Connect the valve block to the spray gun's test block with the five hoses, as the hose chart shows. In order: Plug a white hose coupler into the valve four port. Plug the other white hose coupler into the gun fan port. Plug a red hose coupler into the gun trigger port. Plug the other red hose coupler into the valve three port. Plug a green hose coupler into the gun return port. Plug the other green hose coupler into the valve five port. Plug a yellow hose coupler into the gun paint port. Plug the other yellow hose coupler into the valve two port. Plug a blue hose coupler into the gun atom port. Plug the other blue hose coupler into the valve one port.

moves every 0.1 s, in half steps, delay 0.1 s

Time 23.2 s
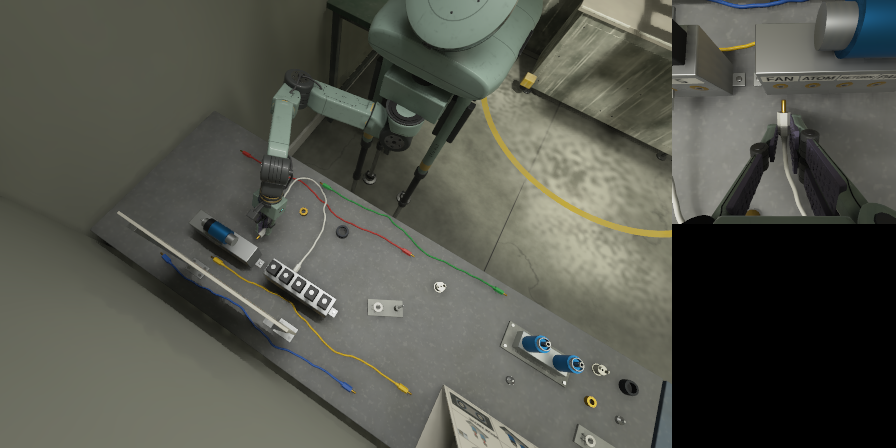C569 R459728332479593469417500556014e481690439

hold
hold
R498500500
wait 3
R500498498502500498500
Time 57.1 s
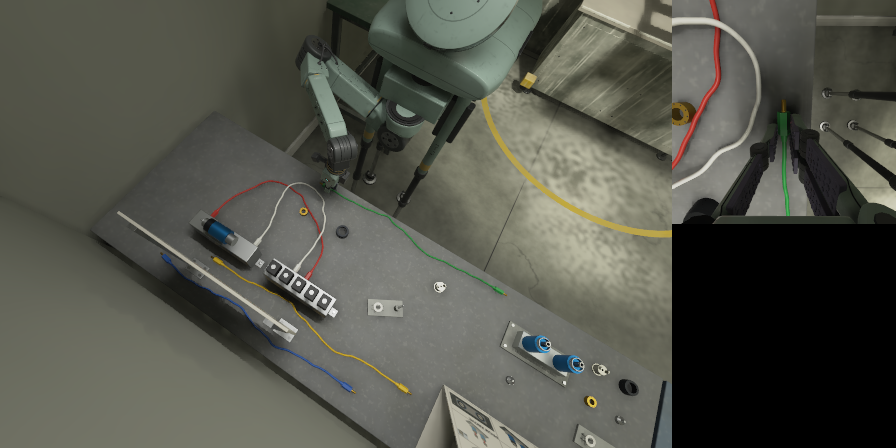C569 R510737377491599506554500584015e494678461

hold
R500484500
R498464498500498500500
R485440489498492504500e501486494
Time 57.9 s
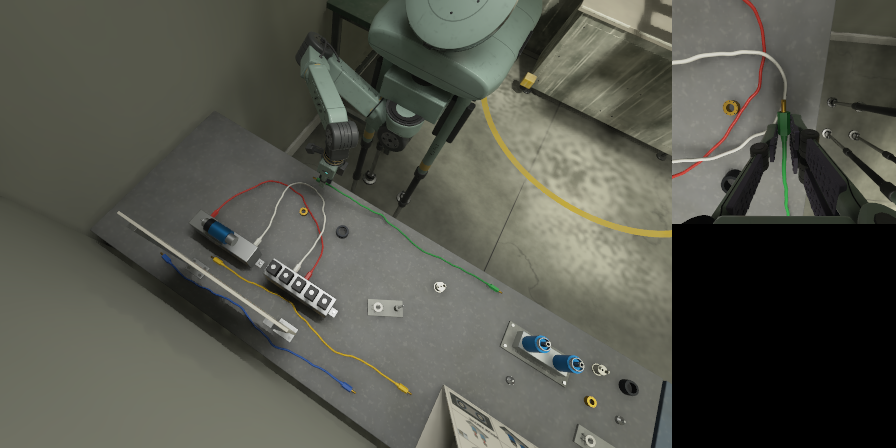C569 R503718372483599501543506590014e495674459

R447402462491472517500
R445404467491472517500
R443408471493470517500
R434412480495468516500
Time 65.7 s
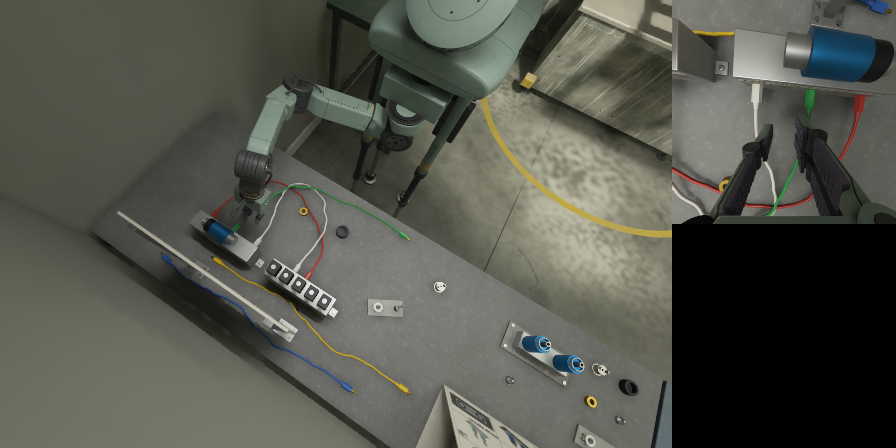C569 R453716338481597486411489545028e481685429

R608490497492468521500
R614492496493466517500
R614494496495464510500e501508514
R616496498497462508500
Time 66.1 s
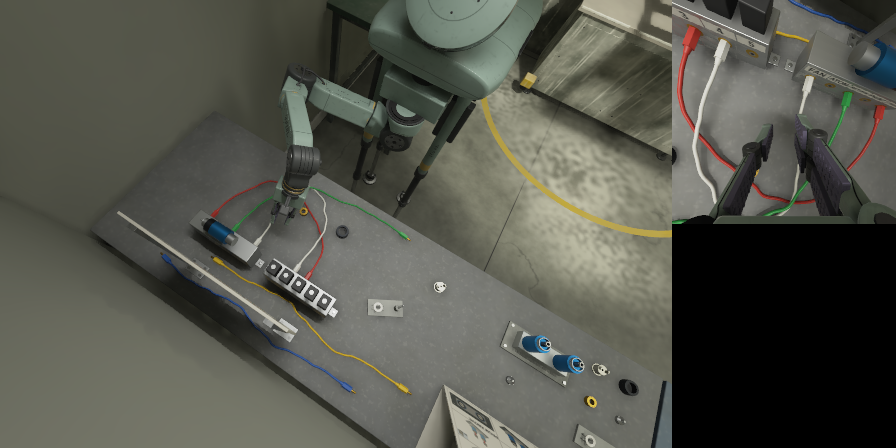C569 R475715337471592475406477524028e483683438

R618498498499462506500
R616498496502464502500
R616500496504464500500
R616502496506464497500
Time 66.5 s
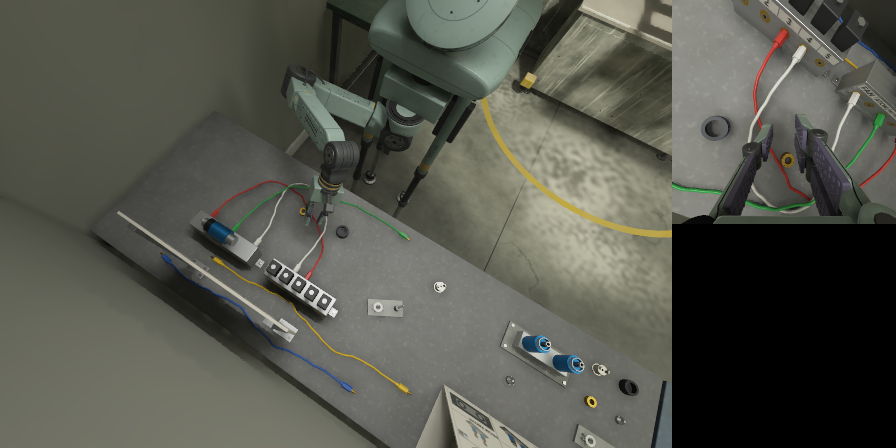C569 R500714336474591467404472499028e483683438

R618504496508462497500
R618506496510462495500
R620510498511462493500
R618514498513464491500
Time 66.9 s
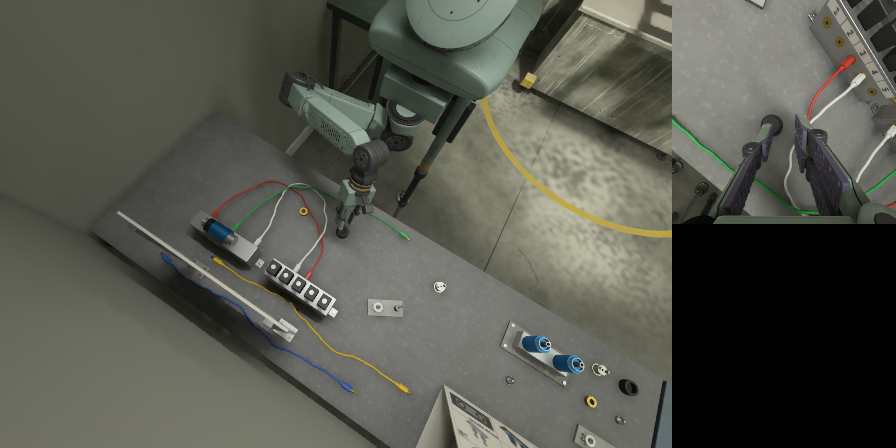C569 R524715336484593467407474472028e482680428

R616518498517466490500
R614522498519466488500
R608522499521466488500
R606524499523468488500
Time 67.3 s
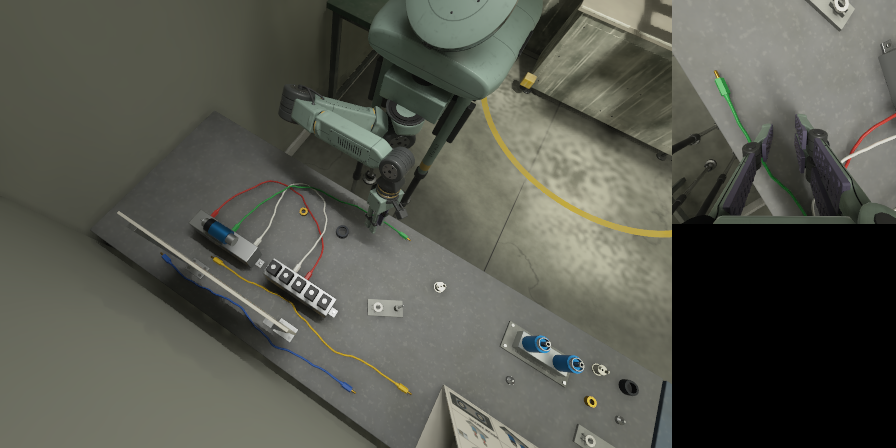C569 R548719336497597476416485447028e483677411

R596528500521470490500
R584534501517470492500e520514410
R560536501512472495500
R536532499506480495500
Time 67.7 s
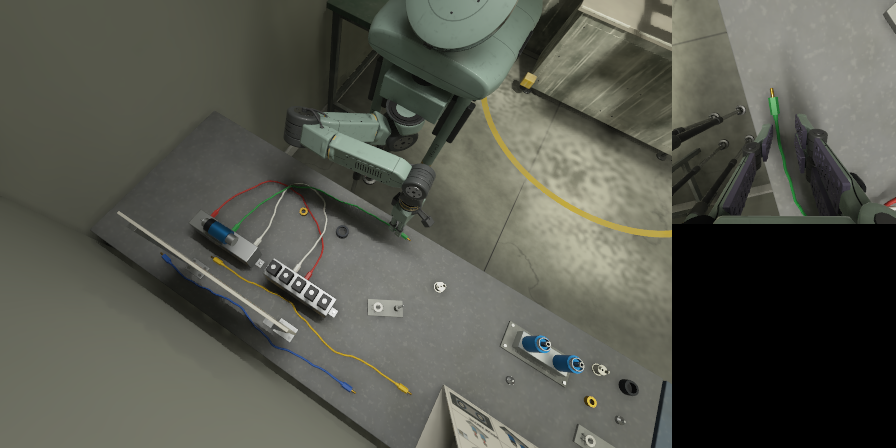C569 R567726336506599491430498429028e487676391

R516522501502488498500
R506510501
hold
hold
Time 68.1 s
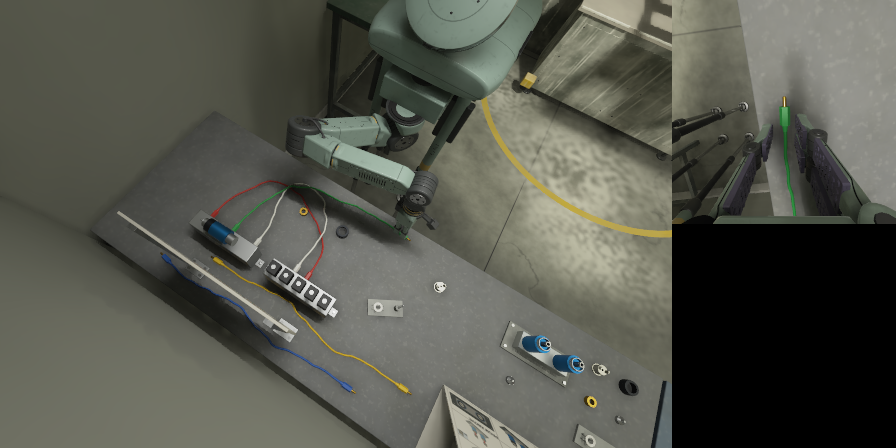C569 R571729336508599493435500424028e488679385

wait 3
R500514496500496500500
R502530496500494500500
R502538496500494500500
R500532498
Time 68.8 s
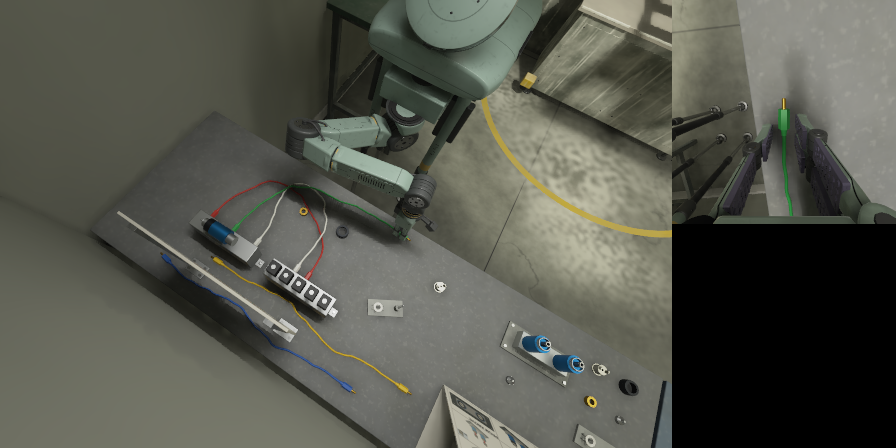C569 R571733335508599494437500422028e488681384

R500518500
hold
R500502500
R500500500500500500472
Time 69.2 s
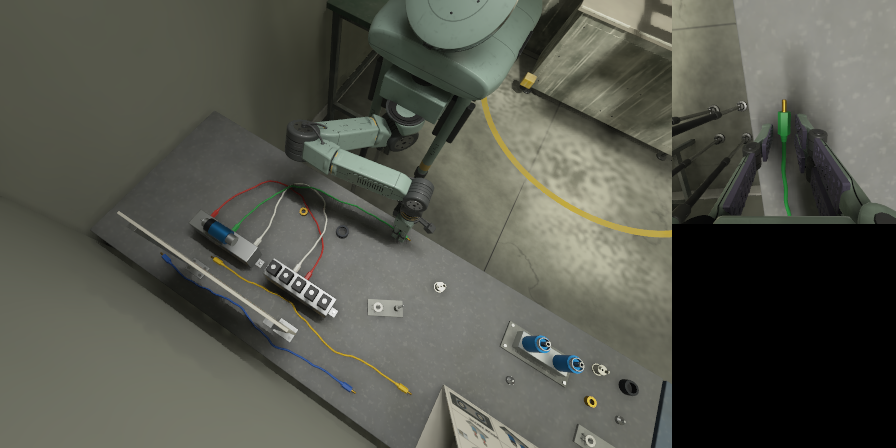C569 R571737335508599493438500422028e487682384

hold
hold
hold
hold
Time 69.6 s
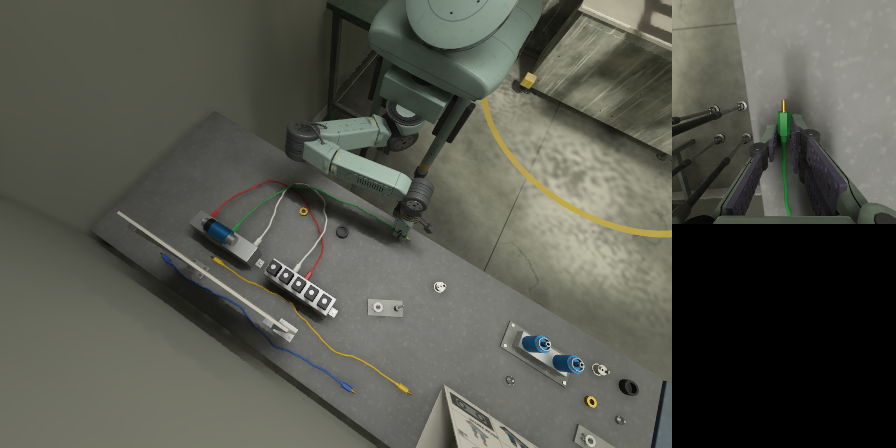C569 R571737335508599493438500422016e487682384

hold
hold
hold
hold
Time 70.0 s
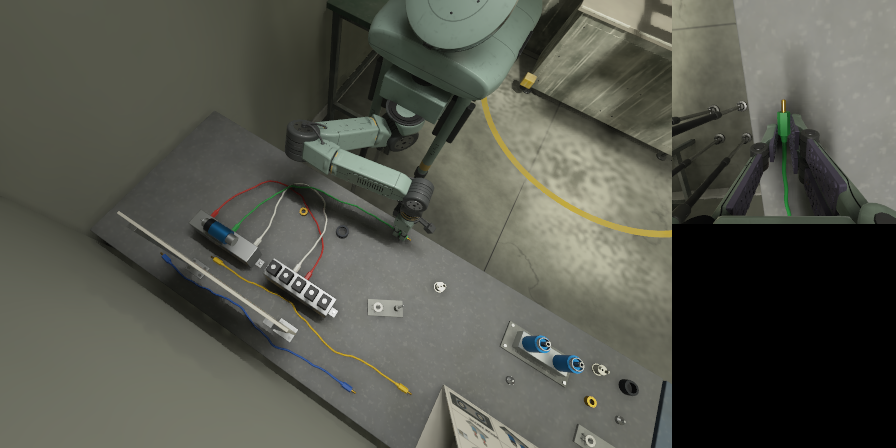C569 R571737335508599493438500422015e487682384

hold
R498484500
R494464499498502500500
R478444498494512501500
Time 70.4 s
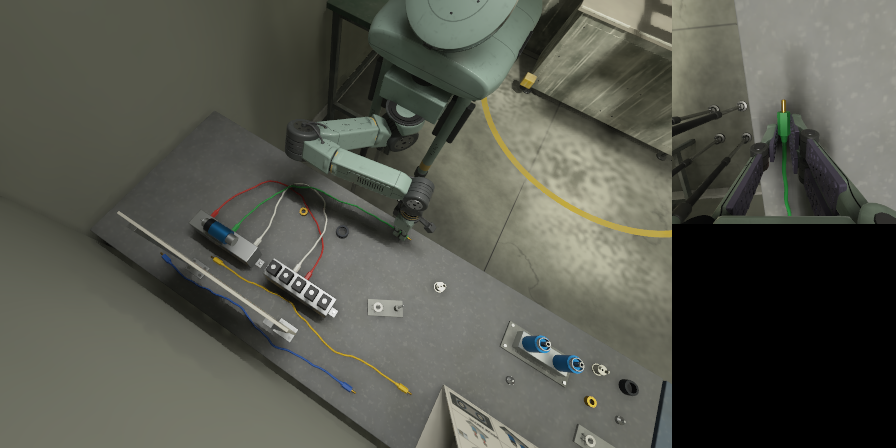C569 R570734335508599493438500422014e487682384

R462434497490522501500
R446430499486530501500
R440434497484534501500
R436436498484534503500
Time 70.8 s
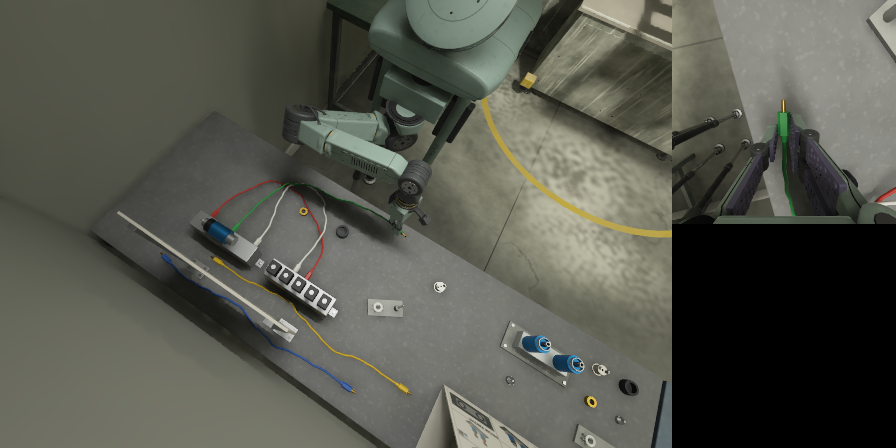C569 R562721334506598483426493434014e486677394

R432436498484536505500
R427438496484536505500
R425444496484536505500
R417454495487536507500
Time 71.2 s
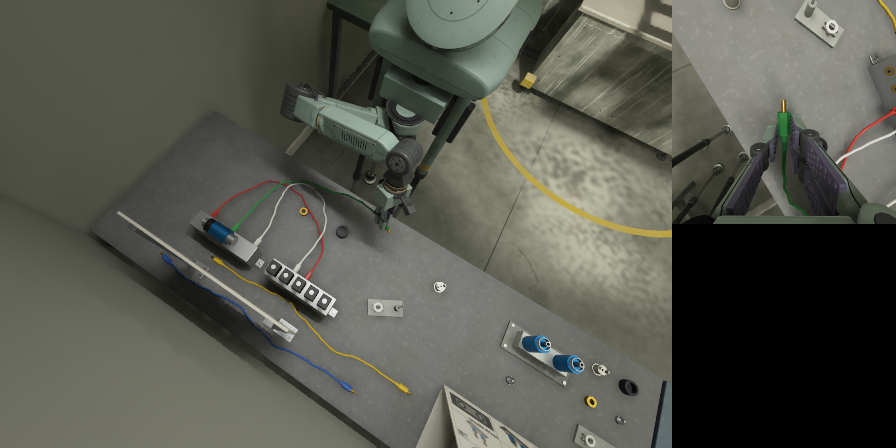C569 R547708334497596472411485456014e484673409

R411464496489538507500
R403478496490538505500
R397490495490538503500
R395506493492538501500e494520541
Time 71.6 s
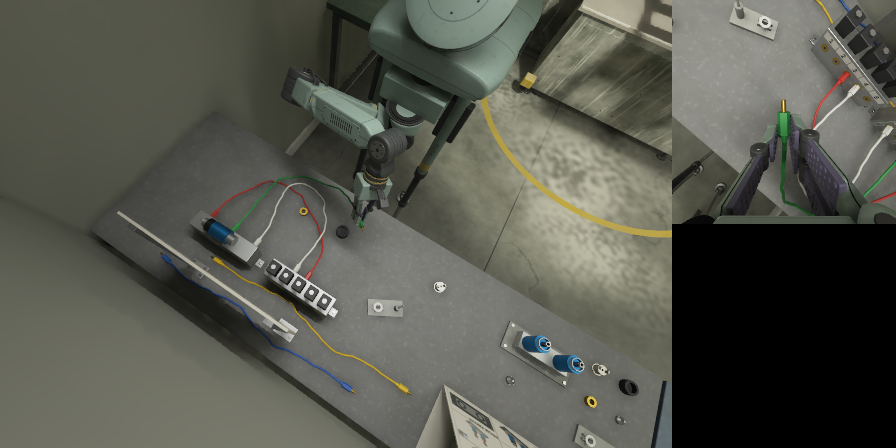C569 R528701333486593466404479483014e485671421

R397516489494540497500e495520531
R404528482495540494500
R412536478495538492500
R419544473497536490500
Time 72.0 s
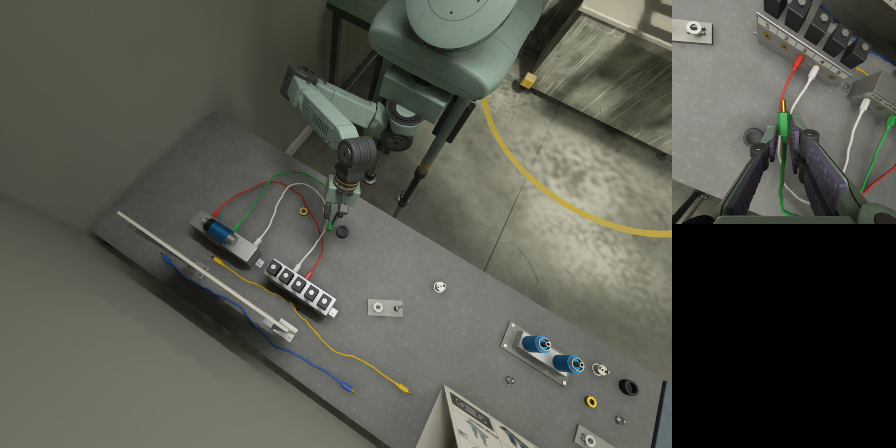C569 R507705330479592468402482512014e484675429

R425550470497536486500
R431554466495536484500
R437556465493536487500
R443562465493534487500
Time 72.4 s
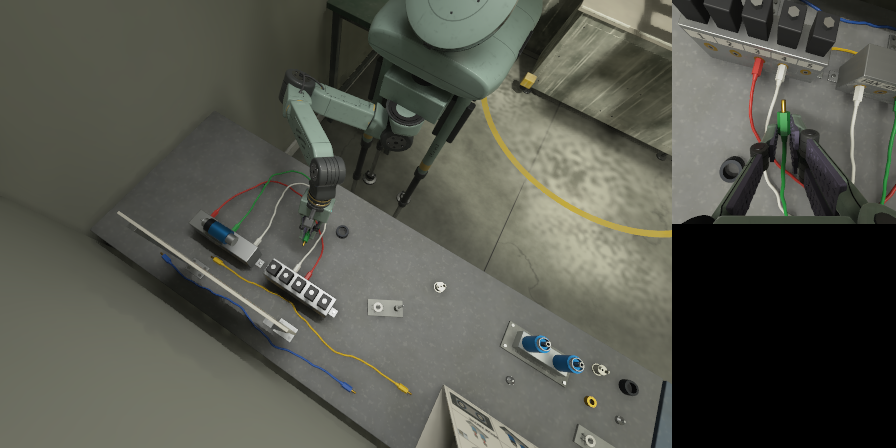C569 R491715324481594471408493538014e482679428

R451566466495528490500
R470558477497520494500
R487544485498512498500
R497524492
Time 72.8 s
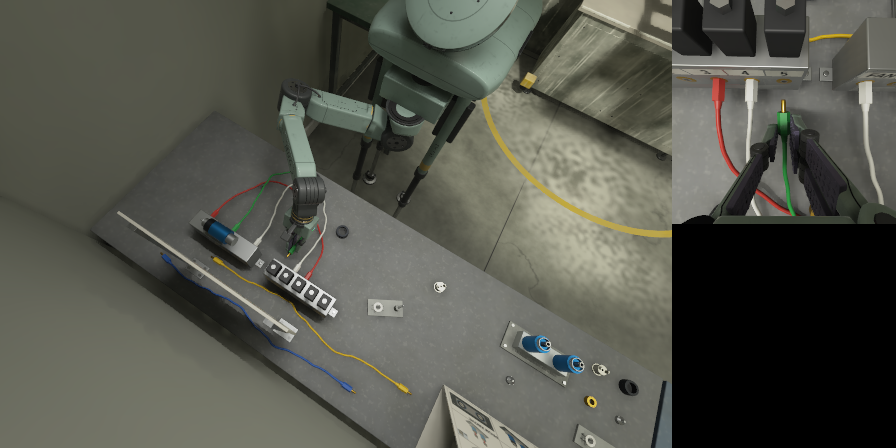C569 R482727319482594472416500554014e480686424

hold
hold
hold
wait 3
R498500496504500498500
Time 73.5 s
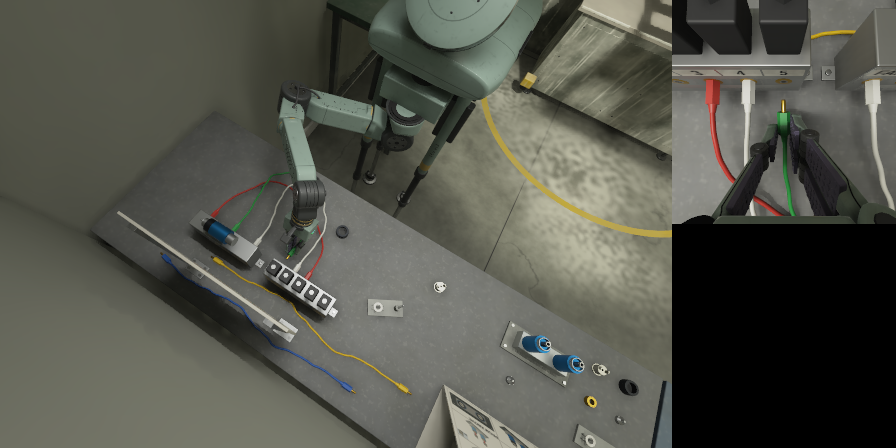C569 R482729318481594471416500555014e479687424

R495498492509502493500
R493494487519504488500
R490490483523504486500
R490490481523504484500
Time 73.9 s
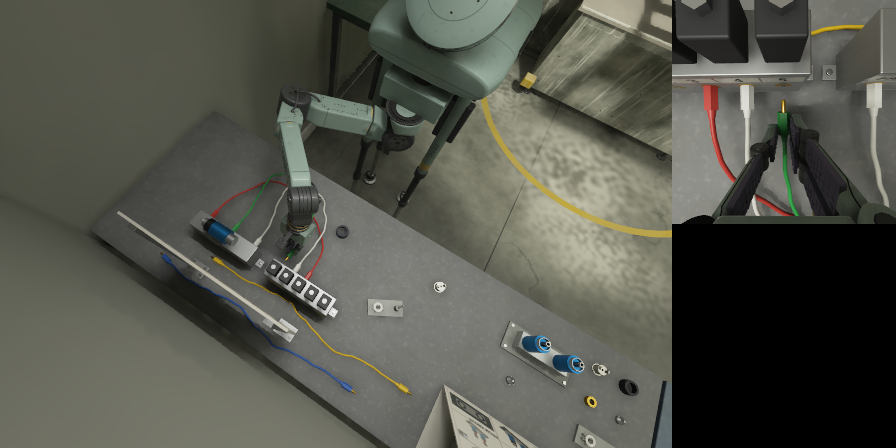C569 R481729316487597480417500556014e480685419

R490494483519502486500
R490496483513502493500
R488498483
R491498489
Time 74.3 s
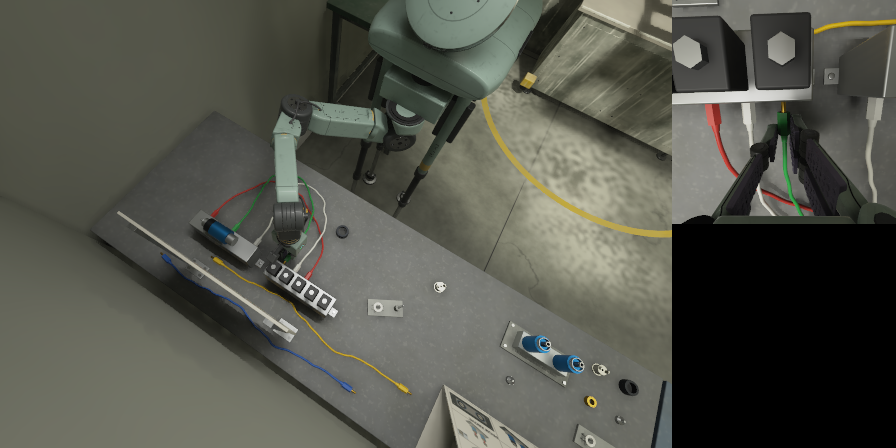C569 R479727312495600492418500558014e481683407

hold
R498500496
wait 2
R495500490
R491500485
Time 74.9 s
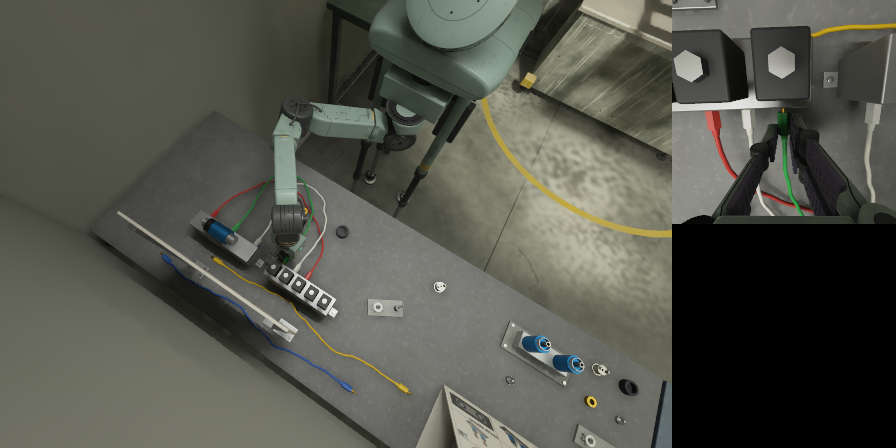C569 R478727312495600493418500558014e481683405

R488500481
R488500481
R488500481
R488500483
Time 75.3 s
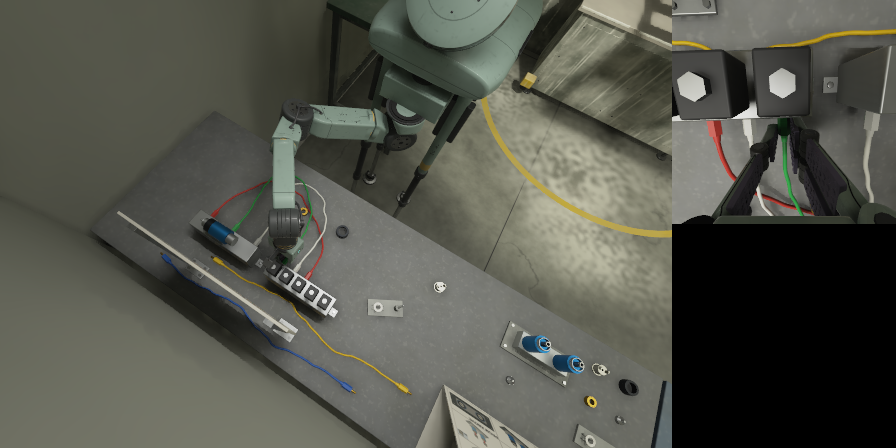C569 R477727309495600494418499558014e482683402

R495500492
R498500496494500503500
R500500500
R502498502
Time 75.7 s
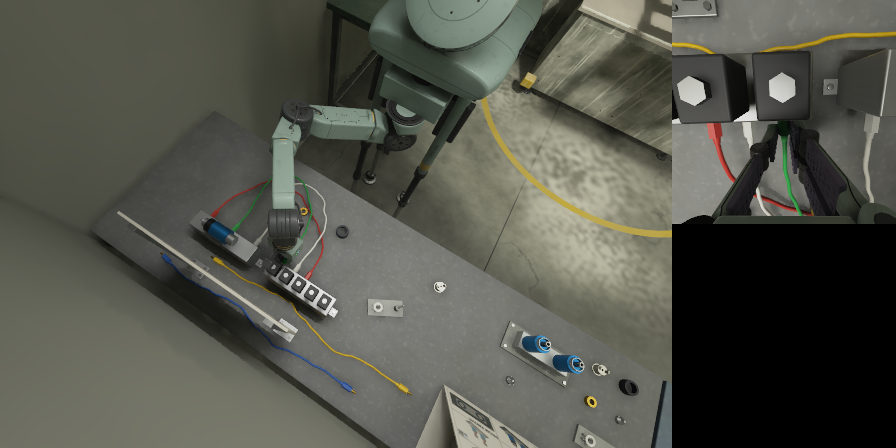C569 R477727309495600493418500558014e482683402

R502498502
R502498502
hold
hold
R500500500
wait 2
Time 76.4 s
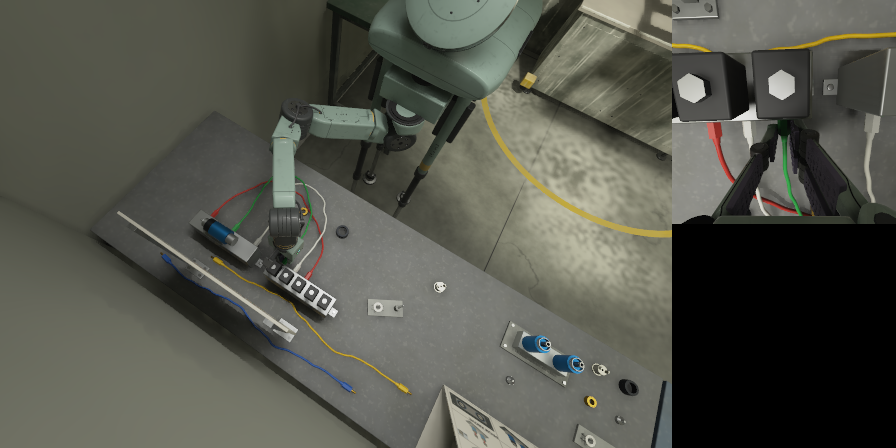C569 R477728309494600492418500558014e481683403

hold
R500500500500500500513
hold
hold
hold
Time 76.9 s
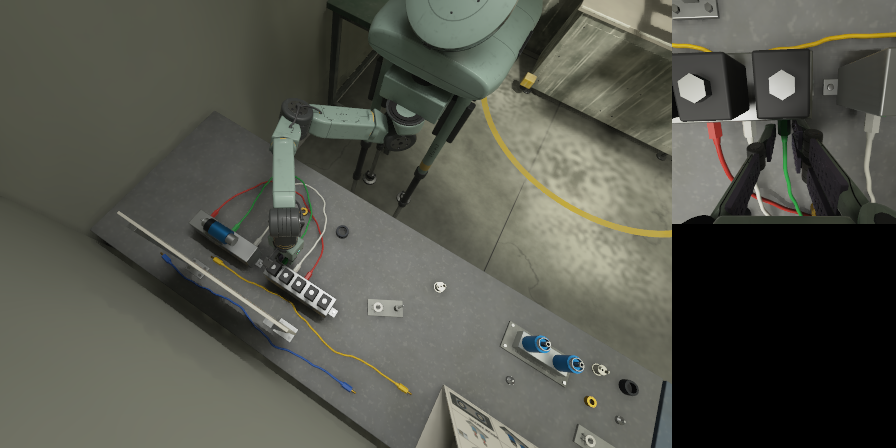C569 R477727309494600492418500558024e481683403

hold
hold
R502492502
R505478506
R513458509500498500500
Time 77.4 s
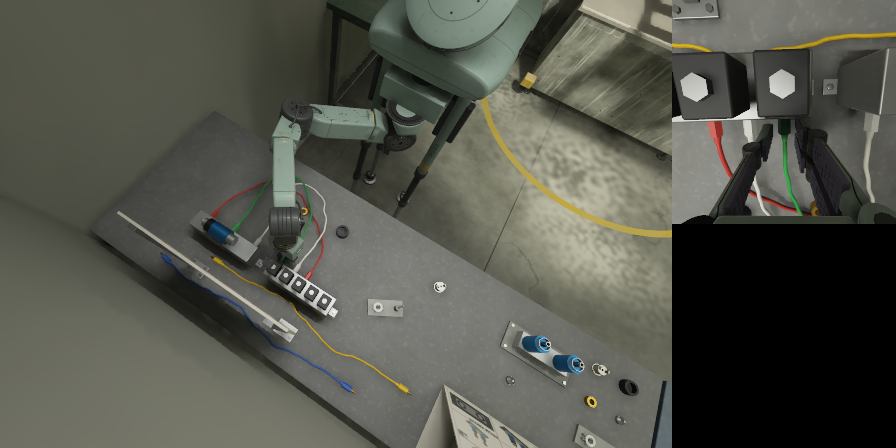C569 R477726310494600492418500558028e481683403

R529440508498492504500
R549434504497484506500
R570448496493474511500
R583466489491468513500
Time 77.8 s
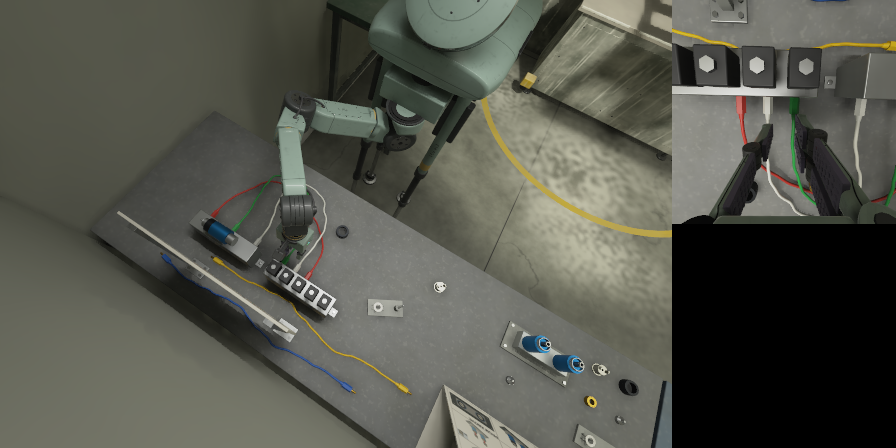C569 R484714311492599490414498551028e483677404

R591474486489464515500
R591474486489464513500
R587474488489466513500
R587474488487466511500
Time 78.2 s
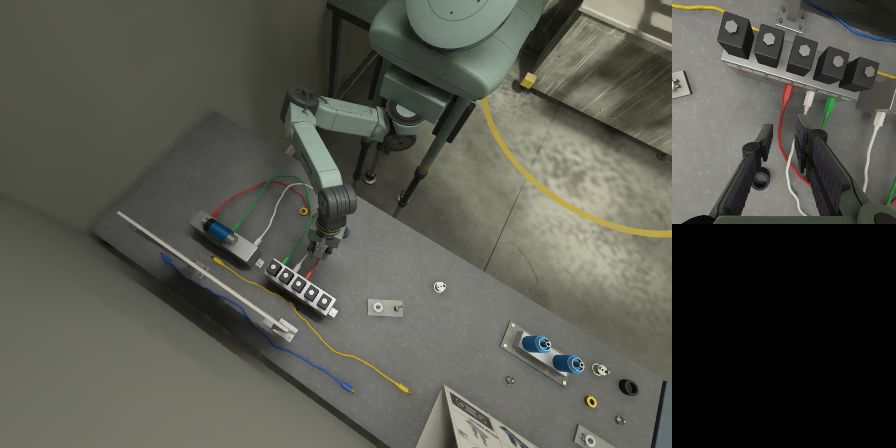C569 R503709308485597479404491528028e485673404

R587474486487464509500
R587474486487464509500e500508478
R581478487487468507500e495528466
R569482490488472505500e495526468
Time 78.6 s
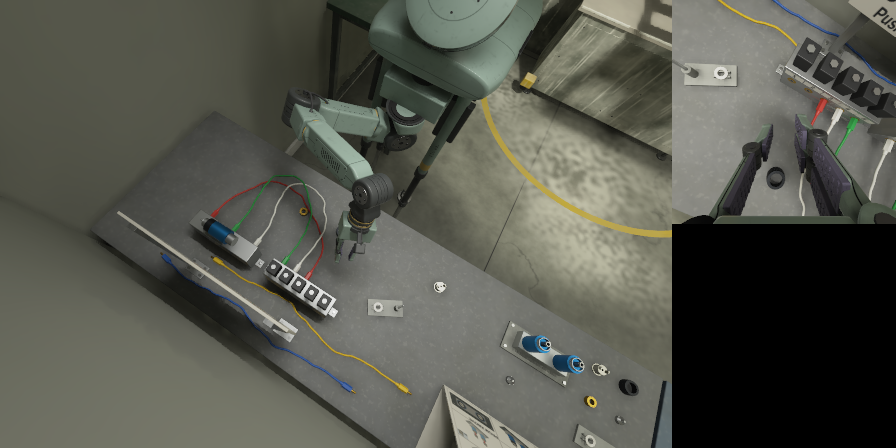C569 R521703306484593466401485505028e486671402

R551486492492478505500e500510480
R532490495494486503500e501502490
R514496499
hold
